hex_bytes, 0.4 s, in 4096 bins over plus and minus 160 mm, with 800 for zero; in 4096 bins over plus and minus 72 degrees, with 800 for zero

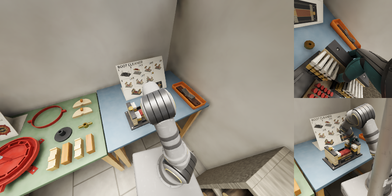R 104 579 486, 0 100 -4, 93 2 38, 44, tips 13 11 105, 20 67 105, 5 67 105. Base. Camera 658, 0 74 68, 100 0 0

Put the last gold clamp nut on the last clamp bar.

7F07F958880080080074D800800800800800800800800800800800800
